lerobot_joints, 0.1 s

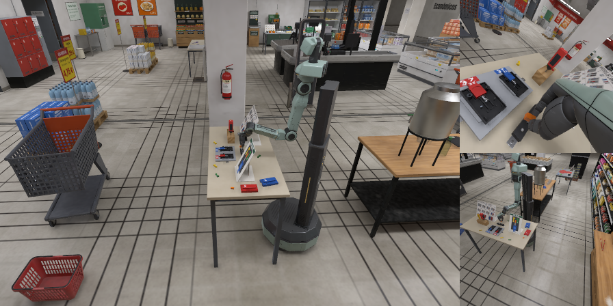R joints -32 1 108 -35 -96 69, 508 136 978, 2 4 -100, 71 -70 -1, 0, tips 20 44 148, 22 70 150, 8 54 76, -13 52 67. Torso joints 823. Base. Camera -374 1963 2133, 41 -75 -52, -88 -48 0
{"j1.pos": -31.9, "j2.pos": 1.2, "j3.pos": 108.0, "j4.pos": -34.8, "j5.pos": -96.3, "j6.pos": 69.4, "grip.pos": 0, "thumb_x.pos": 19.6, "thumb_y.pos": 43.8, "thumb_z.pos": 148.3, "index_x.pos": 22.0, "index_y.pos": 69.9, "index_z.pos": 150.1, "middle_x.pos": 8.2, "middle_y.pos": 54.1, "middle_z.pos": 76.2, "ring_x.pos": -13.4, "ring_y.pos": 51.7, "ring_z.pos": 67.3, "t1.pos": 823.4, "forward.pos": 0.0, "left.pos": 0.0, "turn_left.pos": 0.0}

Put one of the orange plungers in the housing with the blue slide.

{"j1.pos": -28.2, "j2.pos": 7.4, "j3.pos": 97.3, "j4.pos": -36.0, "j5.pos": -93.9, "j6.pos": 72.8, "grip.pos": 0, "thumb_x.pos": 20.3, "thumb_y.pos": 52.9, "thumb_z.pos": 145.9, "index_x.pos": 23.3, "index_y.pos": 60.5, "index_z.pos": 147.2, "middle_x.pos": 8.1, "middle_y.pos": 53.3, "middle_z.pos": 76.8, "ring_x.pos": -13.3, "ring_y.pos": 50.9, "ring_z.pos": 67.8, "t1.pos": 823.4, "forward.pos": 0.0, "left.pos": 0.0, "turn_left.pos": 0.0}
